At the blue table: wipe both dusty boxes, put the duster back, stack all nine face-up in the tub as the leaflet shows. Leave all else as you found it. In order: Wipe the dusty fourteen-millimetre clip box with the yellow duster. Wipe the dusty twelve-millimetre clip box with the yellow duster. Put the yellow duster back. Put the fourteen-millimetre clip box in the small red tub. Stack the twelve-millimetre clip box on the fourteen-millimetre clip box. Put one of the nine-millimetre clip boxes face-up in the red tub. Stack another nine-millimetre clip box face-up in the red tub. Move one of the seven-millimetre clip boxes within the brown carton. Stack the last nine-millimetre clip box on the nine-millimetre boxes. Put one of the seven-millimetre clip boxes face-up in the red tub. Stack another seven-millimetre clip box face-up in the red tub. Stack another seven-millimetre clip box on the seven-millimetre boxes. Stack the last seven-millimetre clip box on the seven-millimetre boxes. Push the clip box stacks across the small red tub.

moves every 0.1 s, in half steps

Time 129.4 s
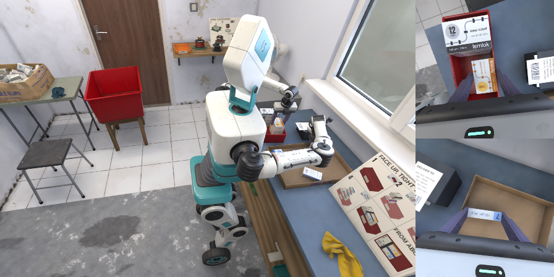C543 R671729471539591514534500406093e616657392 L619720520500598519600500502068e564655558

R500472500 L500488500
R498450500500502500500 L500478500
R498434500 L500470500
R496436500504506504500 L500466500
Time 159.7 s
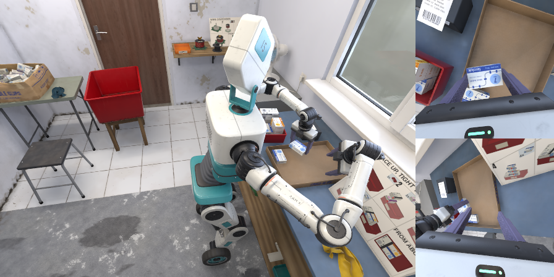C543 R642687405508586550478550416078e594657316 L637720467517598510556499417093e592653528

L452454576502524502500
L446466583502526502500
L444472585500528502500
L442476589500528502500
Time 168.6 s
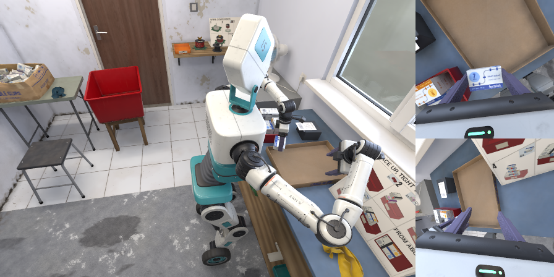C543 R642687405508586550478550416078e594657316 L611718470512599500465504406093e582652542

L497488522504536504500
L495488522504534506500
L495488522504534504500e485486517
L495488522504536504500
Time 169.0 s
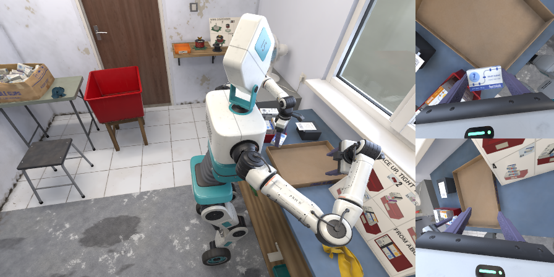C543 R642687405508586550478550416078e594657316 L610716475509600500441506420093e579650545

L495490522504536504500
L497490522502536504500
L495488522502536504500
L495488522504534504500
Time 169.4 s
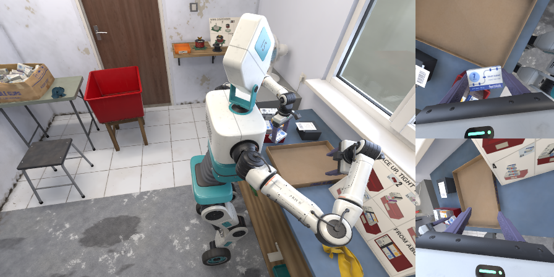C543 R642687405508586550478550416078e594657316 L609713480506600500421505439093e575649549

L495490522504534504500
L497492522502536504500
L495494522500536504500
L495496522500536504500
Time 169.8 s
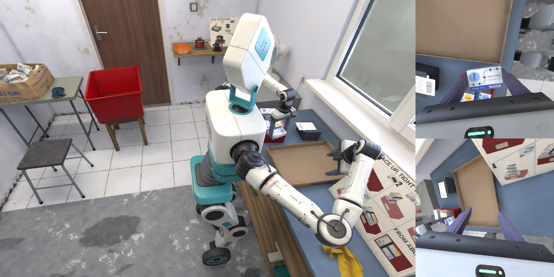C543 R642687405508586550478550416078e594657316 L608712485504600500407503464093e572648552

L495496522500536504500
L495494520500536504500
L495494520500536504500
L495494522500536504500
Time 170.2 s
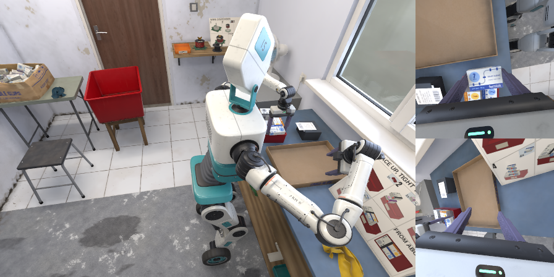C543 R642687405508586550478550416078e594657316 L607711490501600499400501491093e568648554

L495494522500536504500
L495494522500536504500
L495494522500536504500
L495494522500536502500
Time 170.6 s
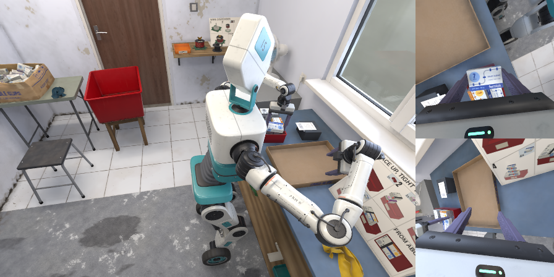C543 R642687405508586550478550416078e594657316 L606709495498600499402498519093e565649557

L495494522500536502500e484490509
L495494522500536504500
L497494522500534504500
L495496522500536504500
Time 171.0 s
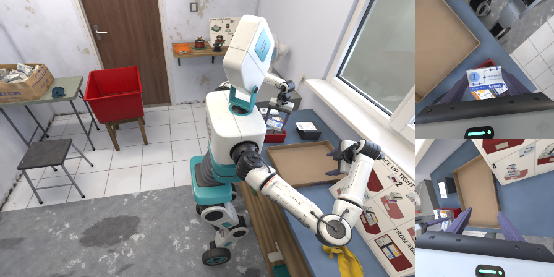C543 R642687405508586550478550416078e594657316 L605708500495600500411496546093e562648559

L495498522498536504500
L495500520496536504500
L495500520496536502500
L495500522496534502500
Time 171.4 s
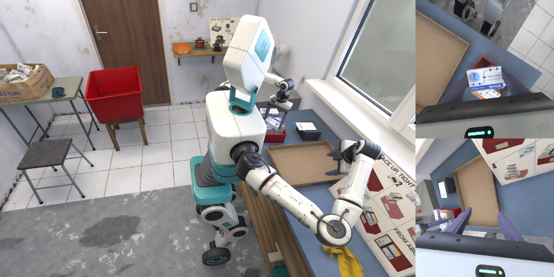C543 R642687405508586550478550416078e594657316 L604708505493600499428495569093e559648560

L495500522496534504500
L497500522496536504500
L497500522496536502500
L495500520496536502500
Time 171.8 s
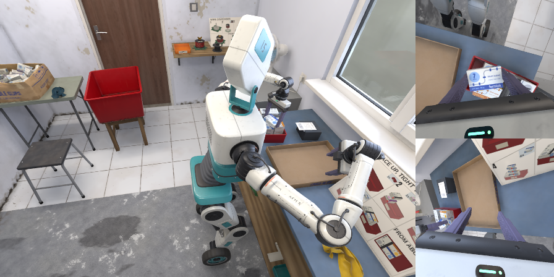C543 R642687405508586550478550416078e594657316 L603708510490599498449497586093e556649562

L493500522498536504500
L495500522498536504500
L497500522496536502500
L495498522496536502500e488494505
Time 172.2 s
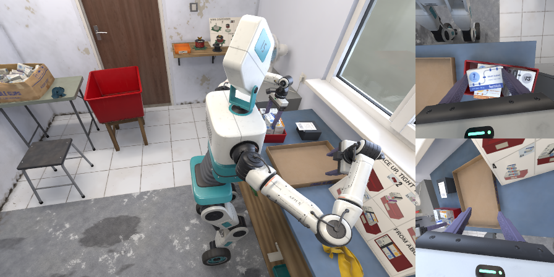C543 R642687405508586550478550416078e594657316 L602709515487599499476498597093e553650563

L495498520496534502500
L497500518496530502500
L497502516498524502500
L498500510500516502500
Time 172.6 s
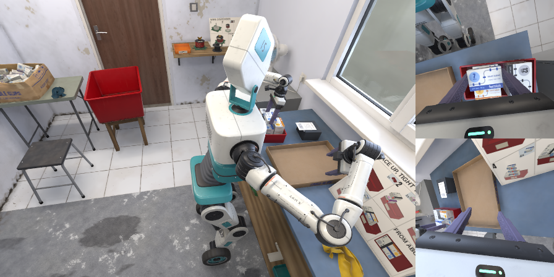C543 R642687405508586550478550416078e594657316 L601709519485599499497500600093e551650564

hold
hold
L500502500500500500500
L498506500
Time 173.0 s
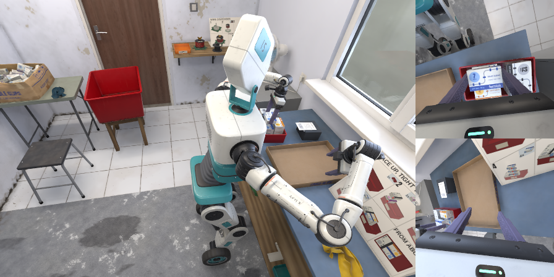C543 R642687405508586550478550416078e594657316 L601709519484599500498500600093e552650564

L498516502
L500524502500502500500
L500532500
L500534498
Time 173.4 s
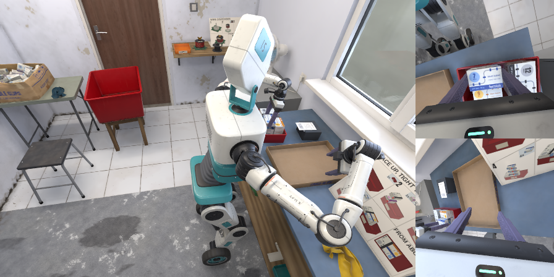C543 R642687405508586550478550416078e594657316 L601715519484599500499500600093e551651564

L500530500
L500522500
L500516500
L500510500
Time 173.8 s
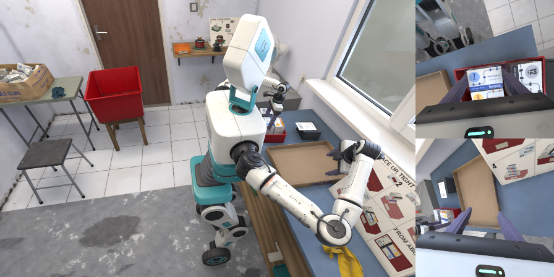C543 R642687405508586550478550416078e594657316 L601720519484599500499500600093e551653564

hold
hold
L500500500500500500510
L500500500500500500509
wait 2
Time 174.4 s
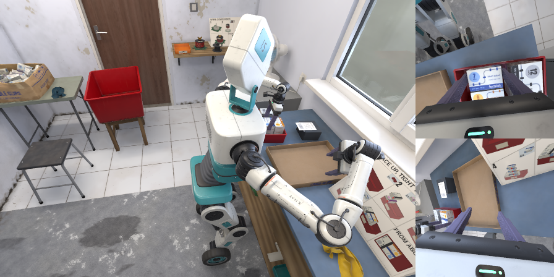C543 R642687405508586550478550416078e594657316 L601720519484599500499500600102e551653564

L500498500
L500488500
L500474500500500500496
L502456500500496500500
